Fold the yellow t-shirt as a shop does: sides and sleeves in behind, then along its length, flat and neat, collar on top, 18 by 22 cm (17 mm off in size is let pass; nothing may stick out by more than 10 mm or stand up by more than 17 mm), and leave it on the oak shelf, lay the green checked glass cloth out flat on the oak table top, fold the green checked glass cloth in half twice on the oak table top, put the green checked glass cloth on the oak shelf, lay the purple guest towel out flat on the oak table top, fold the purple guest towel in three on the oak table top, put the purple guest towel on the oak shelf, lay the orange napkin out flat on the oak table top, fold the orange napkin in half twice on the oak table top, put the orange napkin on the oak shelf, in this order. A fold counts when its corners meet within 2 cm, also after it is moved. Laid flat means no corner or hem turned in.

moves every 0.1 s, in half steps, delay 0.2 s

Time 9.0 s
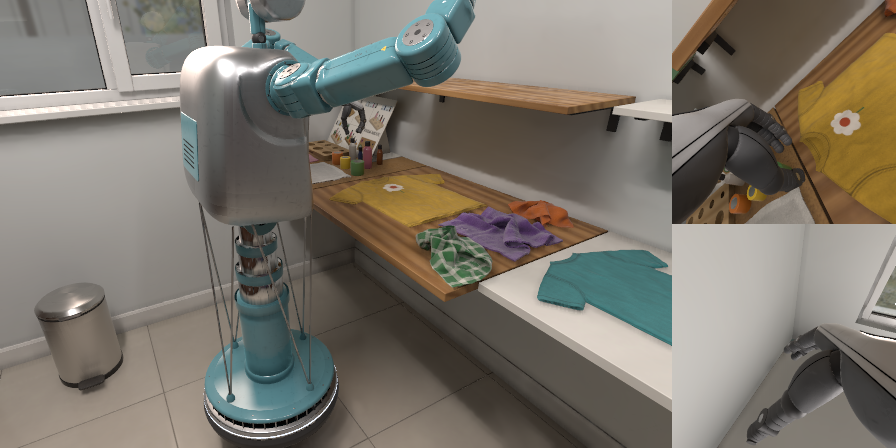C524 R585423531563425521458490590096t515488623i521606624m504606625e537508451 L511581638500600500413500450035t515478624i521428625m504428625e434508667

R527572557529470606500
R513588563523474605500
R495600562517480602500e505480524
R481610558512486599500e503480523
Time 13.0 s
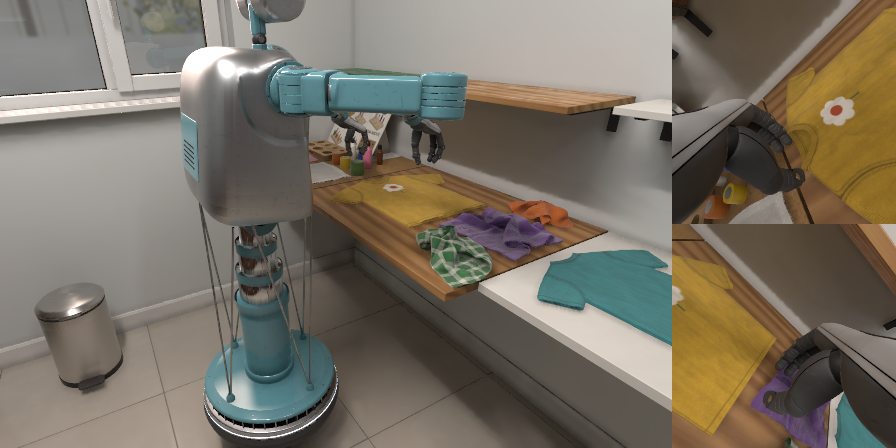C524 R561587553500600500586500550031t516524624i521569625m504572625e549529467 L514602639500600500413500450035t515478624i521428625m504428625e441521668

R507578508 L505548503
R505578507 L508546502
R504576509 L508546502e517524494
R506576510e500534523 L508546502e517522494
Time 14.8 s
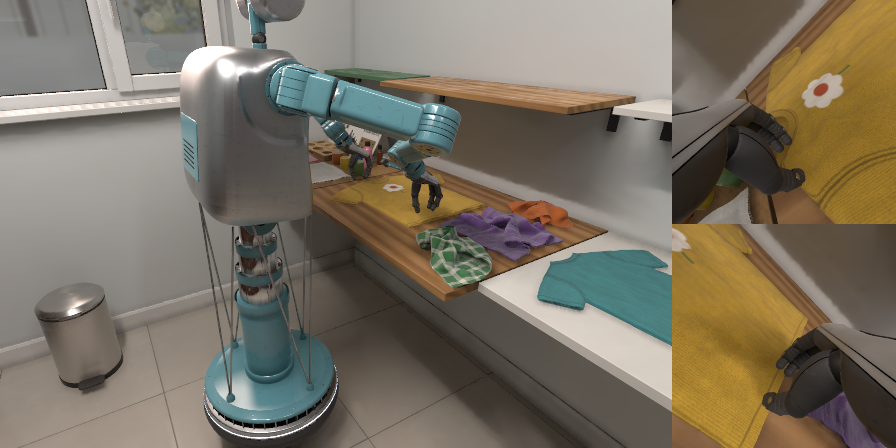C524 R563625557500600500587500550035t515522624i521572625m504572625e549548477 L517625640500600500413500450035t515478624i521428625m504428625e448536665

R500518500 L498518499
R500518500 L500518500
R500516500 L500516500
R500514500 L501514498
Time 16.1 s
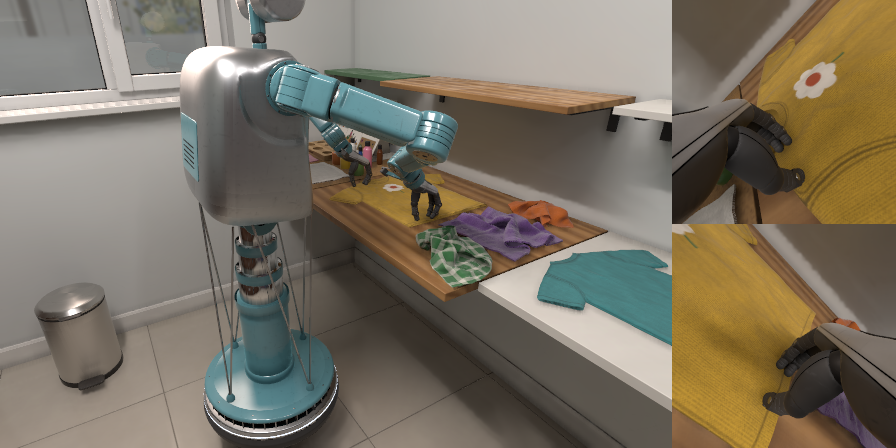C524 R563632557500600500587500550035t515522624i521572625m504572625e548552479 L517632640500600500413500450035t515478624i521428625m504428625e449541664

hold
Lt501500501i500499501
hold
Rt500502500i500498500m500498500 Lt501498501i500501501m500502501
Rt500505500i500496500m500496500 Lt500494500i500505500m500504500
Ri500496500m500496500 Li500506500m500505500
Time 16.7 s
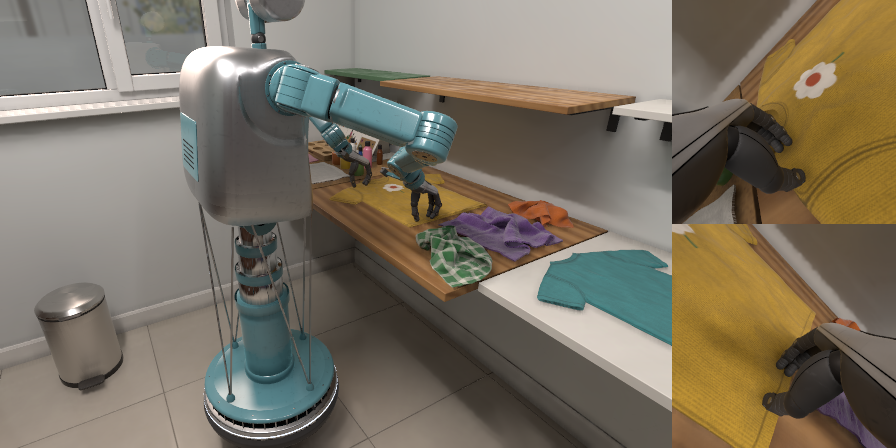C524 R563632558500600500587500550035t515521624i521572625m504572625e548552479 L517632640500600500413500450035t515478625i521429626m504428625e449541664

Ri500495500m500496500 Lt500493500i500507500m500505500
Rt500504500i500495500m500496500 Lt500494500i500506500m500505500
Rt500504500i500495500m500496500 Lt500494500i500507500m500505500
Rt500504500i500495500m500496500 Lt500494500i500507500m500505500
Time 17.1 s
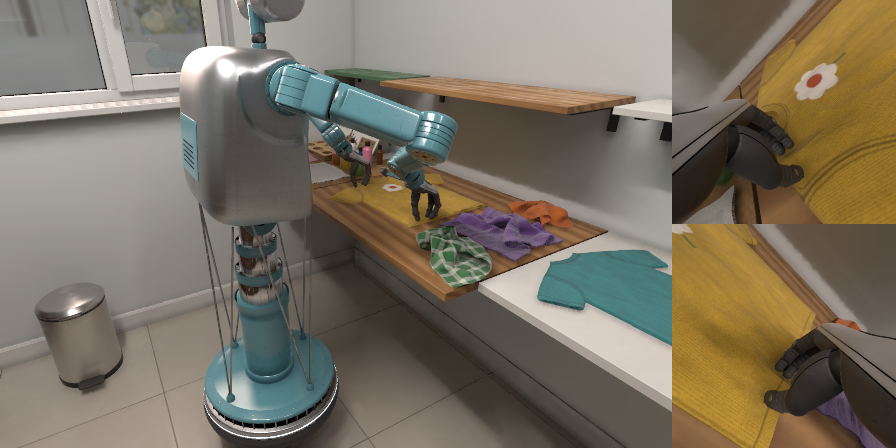C524 R563632558500600500586500550028t515525624i521568625m504567625e548552479 L518632640501600500413501450024t515473625i521435626m504434625e449541664

Rt500505500i500495500m500496500 Lt500494499i500507499m500505500
Ri500495500m500496500 Lt500494499i500508499m500505500
Rt500505500i500495500m500496500 Lt500494500i500507500m500505500
Rt500505500i500494500m500496500 Li500506500m500505500
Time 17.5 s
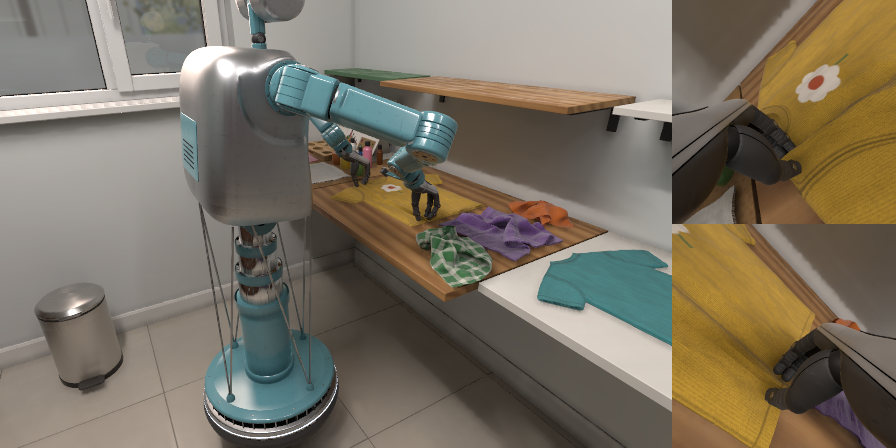C524 R563632558500600500586500550019t515528624i521562626m504562625e548552479 L518632640501600500413501450010t515467625i521442626m504440625e449541664

Rt500505500i500494500m500496501 Lt500495500i500507499m500505500
Rt500505500i500494500m500496501 Lt500493499i500507498m500505500
Rt500505500i500493500m500495500 Lt500495499m500506499
Rt500506500i500493499m500494500 Lt500497499i500503499m500504499
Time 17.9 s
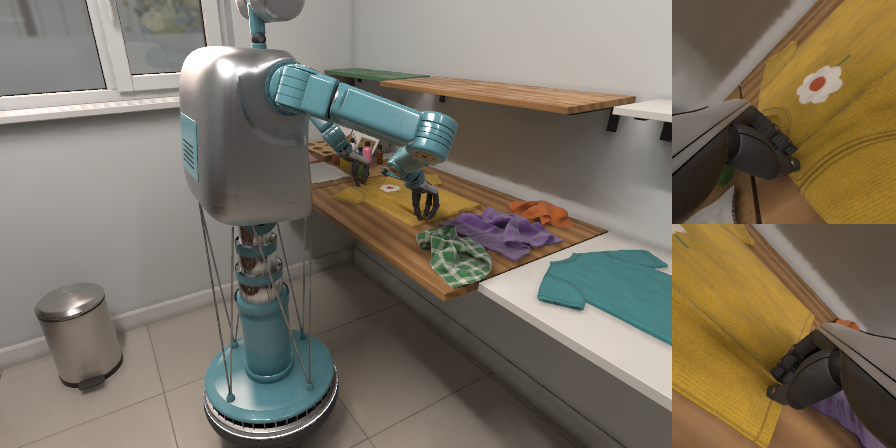C524 R563632558500600500586500550008t515533625i521556626m504558625e548552479 L518632640501600500413501450002t515463625i521447626m504445626e449541664

Rt500506499i500492498m500494499 Lt502482494i498512495m500506497
Rt500502499m500494499 Lt503468486i497521490m501510494
Rm500494499 Lt505458478i496528485m501514492
Rt502517495i498489496m500496498 Li497528485
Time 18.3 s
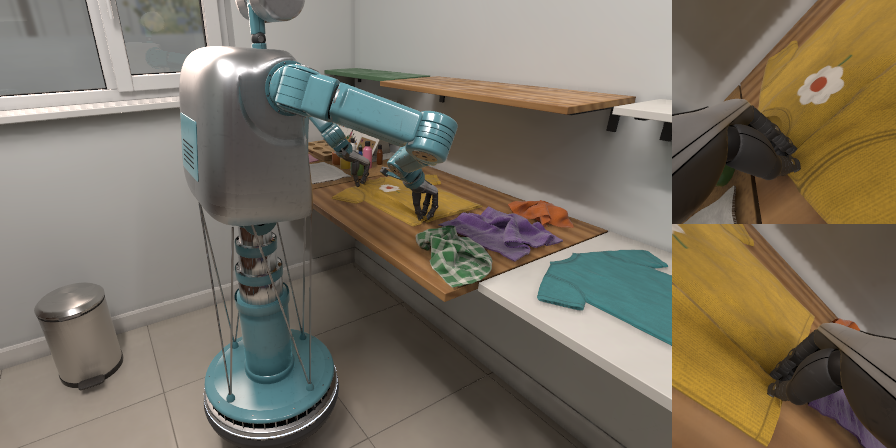C524 R563632558500600500586500550001t515536625i522551626m504552626e548552479 L518632640501600500413501450001t515463625i521448626m504446626e449541664

Rt503531487i497481491m501492495
Rt505541479i497474486m501489493
Rt506540479m501489493
hold
Rt506540479m501489493
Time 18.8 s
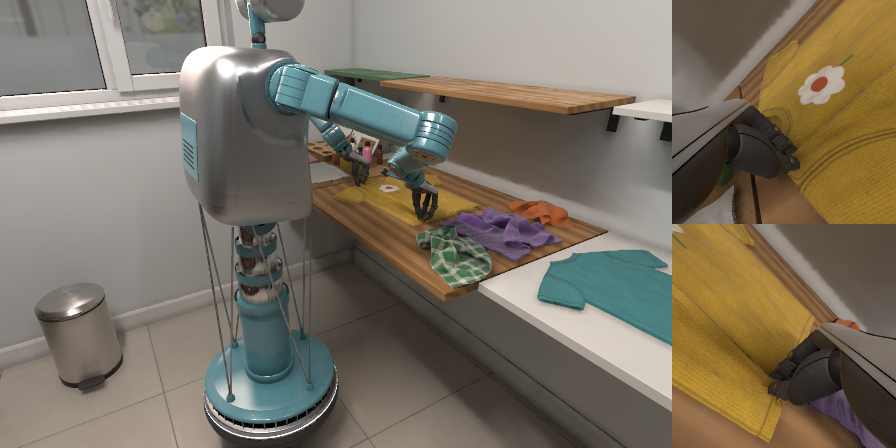C524 R563632558500600500586500550000t515537625i521550625m505550625e548552479 L518632640500600500413500450000t515462625i521448626m505446626e449541664

Ri497473485
hold
hold
hold
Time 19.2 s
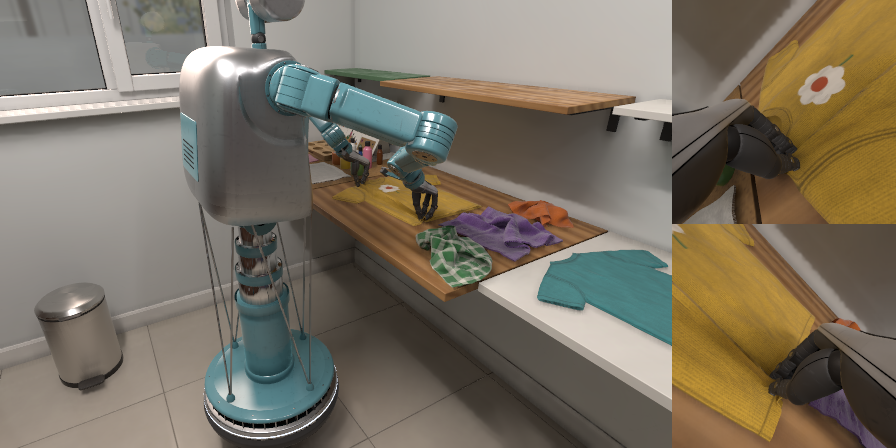C524 R563632558500600500586500550000t515537625i521550625m505549624e548552479 L518632640500600500413500450000t515462625i521448626m505446626e449541664

R501504498 L497504501
R501502498 L497502501
R501494498 L497494501
R501486498 L497486501
R501478498 L499478502
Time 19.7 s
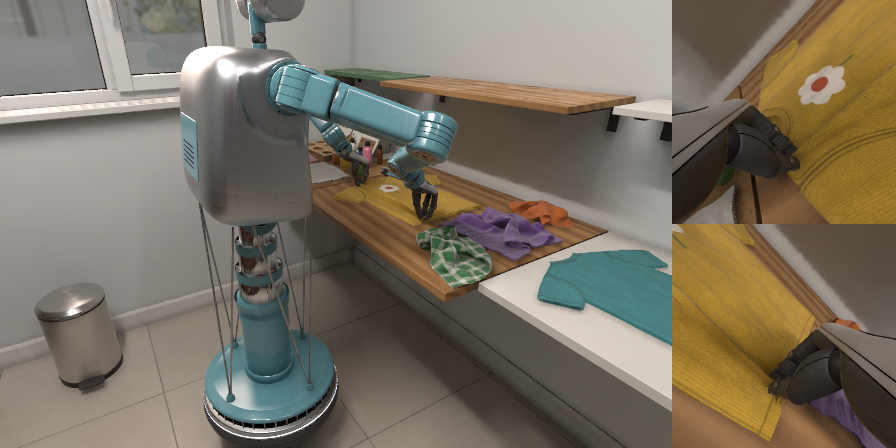C524 R563632558500600500586500550000t515537625i521550625m507549625e548552479 L517632640500600500413500450000t515462625i521448626m505446626e449541664

R501474498e506480497 L500474500
R499470497 L498470499
R499466497 L497466501
R497460498 L496460500
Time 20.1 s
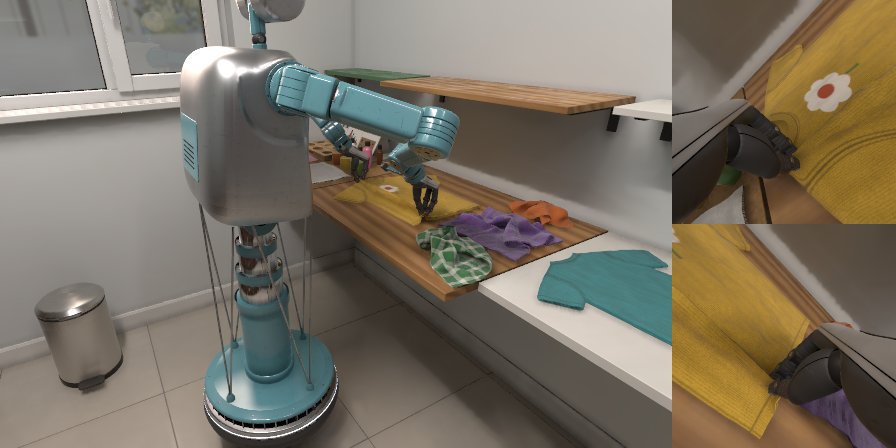C524 R563627557500600500586500550000t515537625i521550625m507549625e549550478 L517627640500600500413500450000t515462625i521448626m505446626e448538665

R495456497 L495456497
R495452497 L495454497
R495452497 L495452497
R495452497 L495452497e487464506
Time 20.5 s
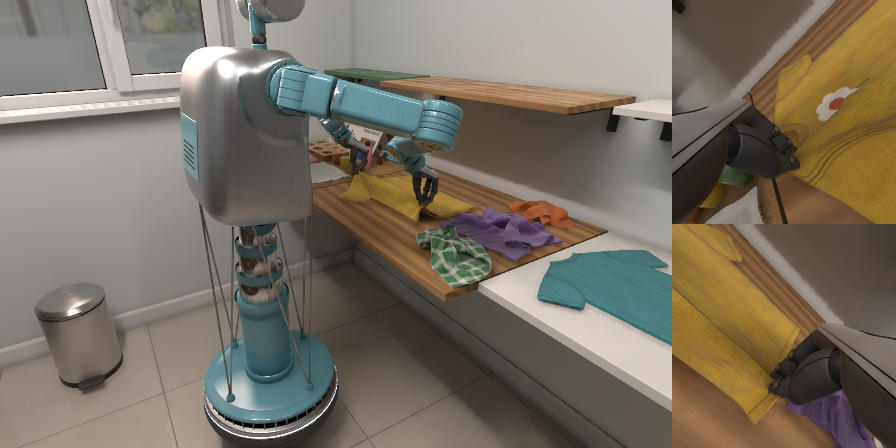C524 R563618557500600500586500550000t515537625i521550625m507549625e549546476 L516618640500600500413500450000t515462625i521448626m505446626e445534667

R496452495 L494452499
R497452498 L495452497
R495454497e503472495 L495454497
R497458498 L495458497
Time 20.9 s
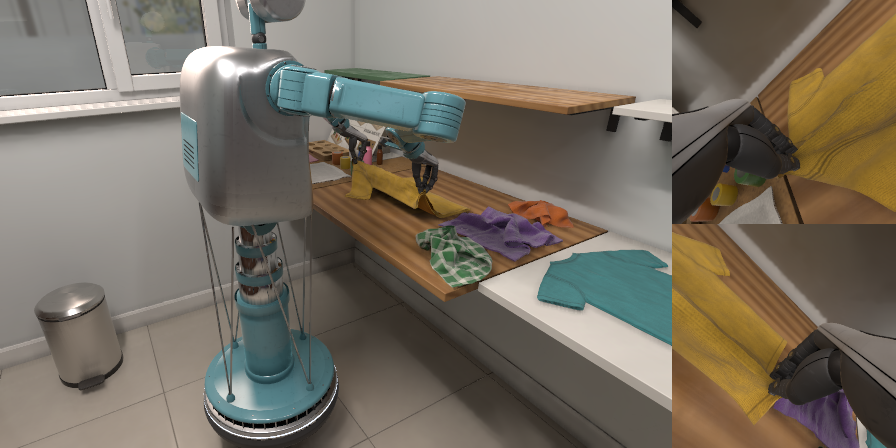C524 R561608556500600500586500550000t515537625i521550625m507549625e550541473 L515608639500600500413500450000t515462625i521448626m505446626e443527668

R498464496 L495464497
R497474498 L497474498
R498486499 L498486499
R500494500
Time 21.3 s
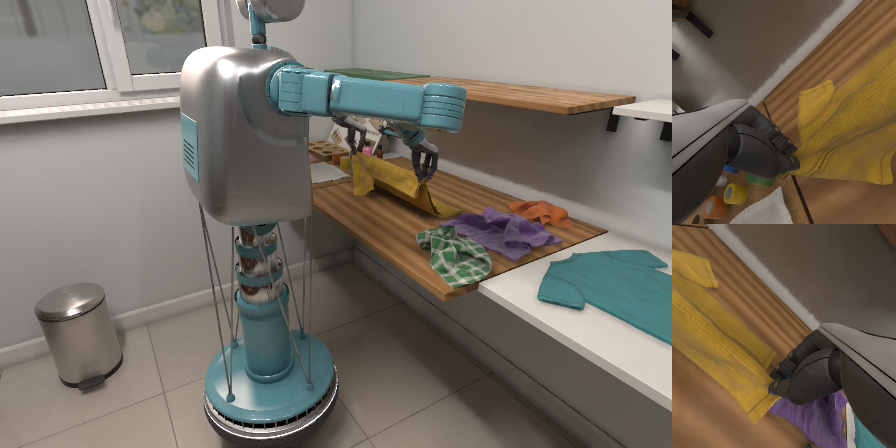C524 R561599555500600500586500550000t515537625i521550625m507549625e550536472 L514599638500600500413500450000t515462625i521448626m505446626e440523669

L500498500
hold
hold
hold
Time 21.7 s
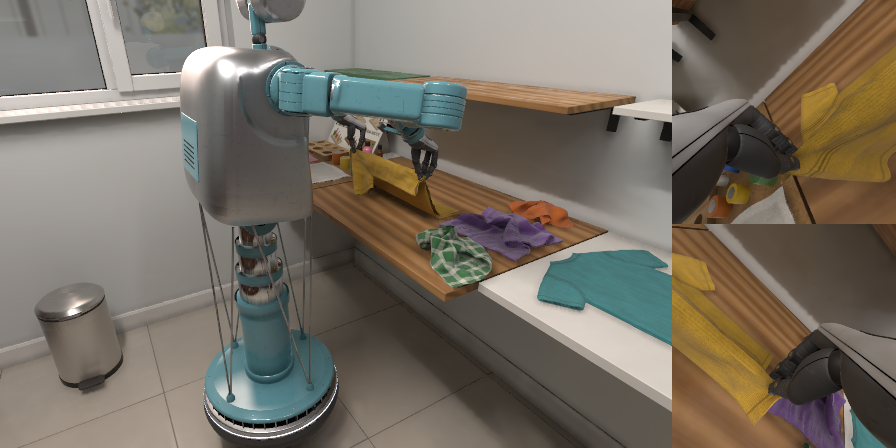C524 R560598555500600500587500550000t515537625i521550625m507549625e550535471 L514598638500600500413500450000t515462625i521448626m505446626e439522669

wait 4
R498496499499500502500 L499496502
R497490498 L496490500499500502500
R491480495498500503500 L491480495498500503500
R488470493496500507500 L486470492496500507500e491474499
R485460489496500507500 L484460491495500509500e489466498
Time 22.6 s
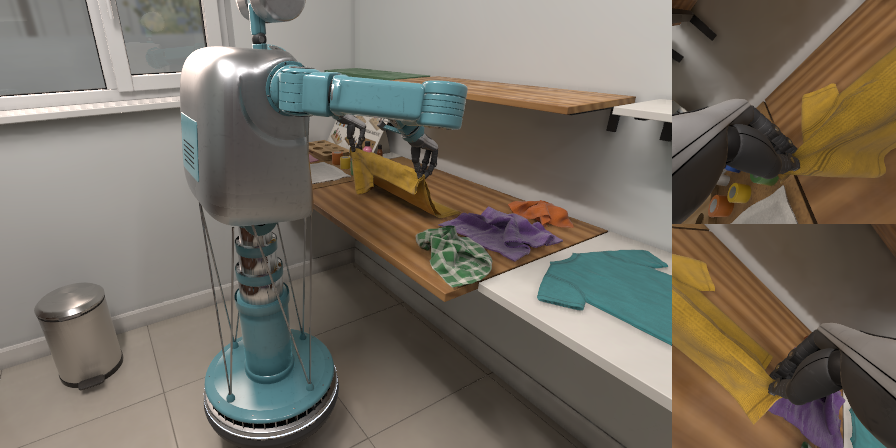C524 R560597555499600500587501550000t515537625i521550625m507549625e550534471 L513597638499600499413499450000t515462625i521448626m505446626e439521669

R484454488495500509500 L483456490495502509500
R481456489495500509500 L481454489495500509500
R482454492493500508500 L481454489495500509500
R483454490493500508500 L481454489495500509500
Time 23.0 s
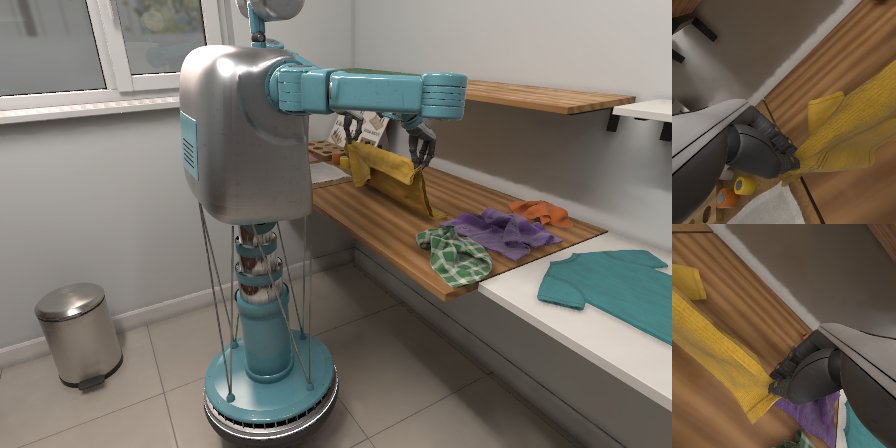C524 R556588553493600496586508550000t515537625i521550625m507549625e550530470 L509588636494600496413493451000t515462625i521448626m505446626e436515669

R481454489494500510500 L481454489495500509500
R481454489494500510500 L481454489494500510500
R483452490495500509500 L483454490494500510500e490472494
R483454490495500509500e497472498 L483454490497500510500e487470495
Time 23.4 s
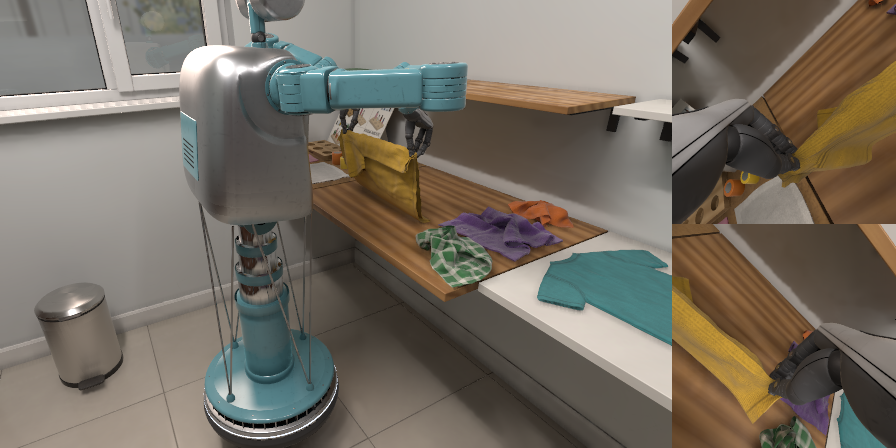C524 R552578551487599492586515549000t515537625i521550625m507549625e549525469 L505578633488599492414485451000t515462625i521448626m505446626e433511668

R484454488495500509500 L481454489497500510500e490474494
R482456487495500509500 L479454488495500509500
R477458487494500510500 L477458487495500509500
R474464485494500510500 L474464485495500509500
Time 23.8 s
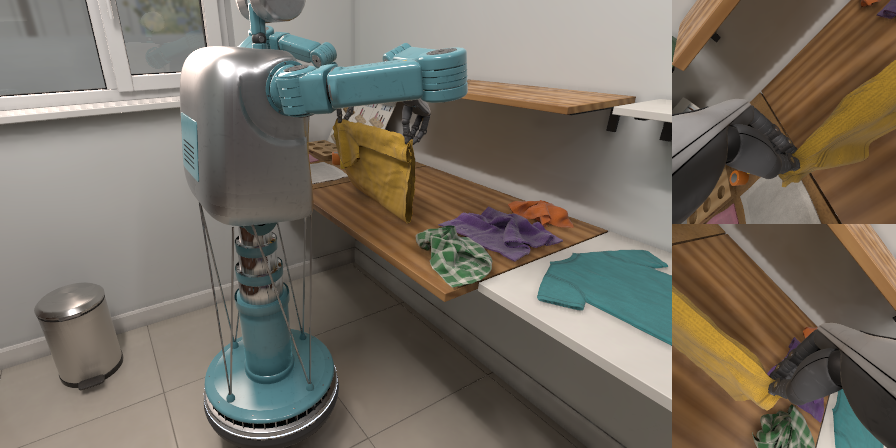C524 R548568548481598489584522549000t515537625i521550625m507549625e549519469 L501568631481598489415478451000t515462625i521448626m505446626e430505667

R471468483495500509500 L469468482494500510500
R465472480495500509500 L465472480494500510500
R464474479495500509500 L464474479495500509500
R462476478492500509500 L461476480495500509500
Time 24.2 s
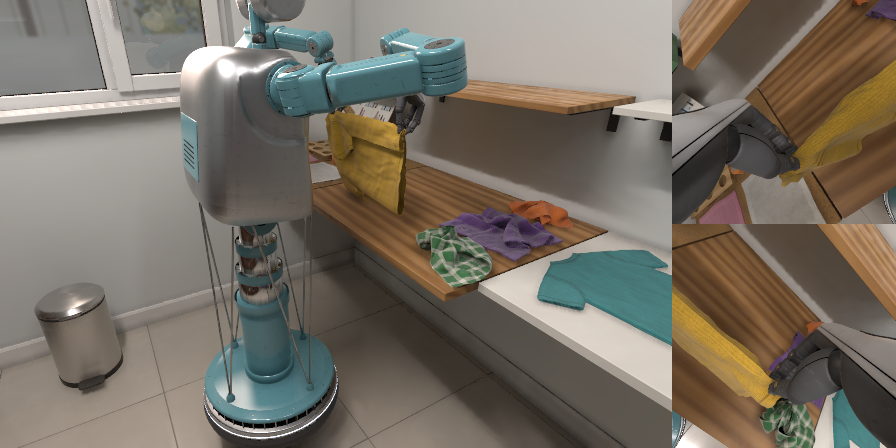C524 R542561545475596485583529548000t515537625i521550625m507549625e548515468 L494560627475596485417471452000t515462625i521448626m505446626e427502667

R462476478494500510500 L461476480494500510500
R462476478494500510500 L464476479494500510500e485482494
R462476478495500509500 L464476479495500509500
R464474479495500509500 L462476478495500509500
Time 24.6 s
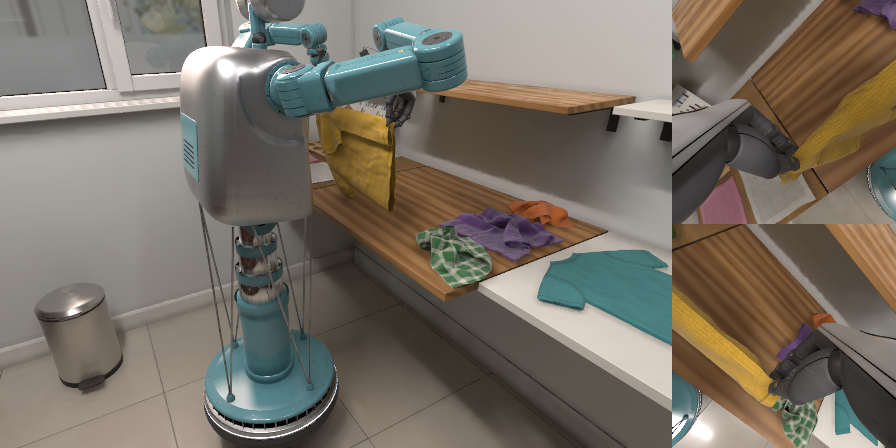C524 R533555540468593482580537547000t515538625i521550625m507549625e547513467 L486555622468593481419463454000t515462625i521448626m505446626e424500666

R464476479494500510500 L462476478494500510500
R464476479494500510500e492480493 L462476478496500511500
R462476478495500509500 L464476479495500509500
R465478480495500509500 L467476481495500509500
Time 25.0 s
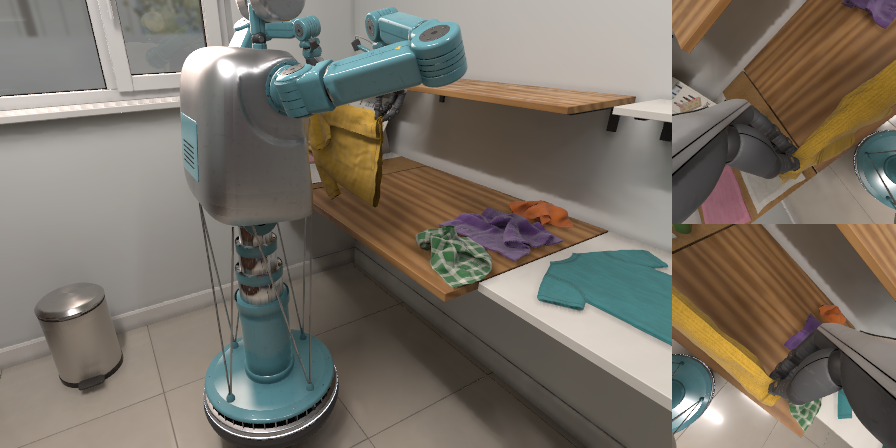C524 R525550535462590478578544545000t515538625i521550625m507549625e546510466 L478550617462590478422456455000t515462625i521448626m505446626e421497665

R471482483495500509500 L470480485496500507500
R482486487 L481488489497502505500
R491492492498500503500 L490494494
R495496497 L495496497499500502500
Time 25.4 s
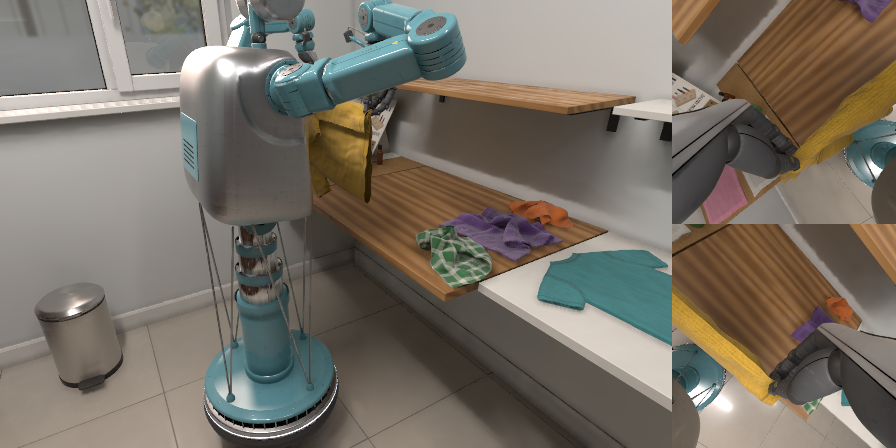C524 R518545531457587476575549544000t515538625i521550625m507549625e544506464 L470545614458587476424451456000t515462625i521448626m505446626e418495665

hold
hold
hold
hold
